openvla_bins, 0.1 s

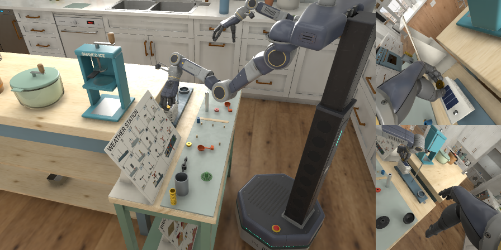R 212 -493 1609, -15 81 57, -97 0 -25, 96, tips 15 -12 123, 21 106 124, 4 106 125, -13 107 122, -28 104 102. L -104 -96 1431, 2 79 61, 39 -57 73, 22, tips 16 -28 125, 24 -64 126, 6 -64 126, -10 -41 66, -21 -39 60. Base. Camera 1705, -2 -80 -61

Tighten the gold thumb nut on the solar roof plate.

128 128 128 128 128 128 255 128 128 128 128 128 128 128 128 128 128 128 128 128 128 128 127 128 128 129 156 149 14 128 127 127 128 128 128 128 128 128 128 128 128 128 128 128 128 128 128
